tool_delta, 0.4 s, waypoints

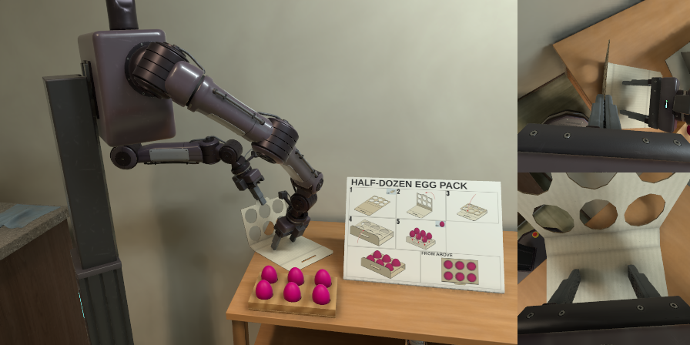R 55 660 1279, -30 88 38, 78 0 62, 74. L -14 542 1362, 46 89 2, 60 -29 -75, 1. Base. Camera 677, -1 31 95, 100 5 0

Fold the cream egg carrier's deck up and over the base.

R496499505499499500499 L502552494526500512499 B500500500
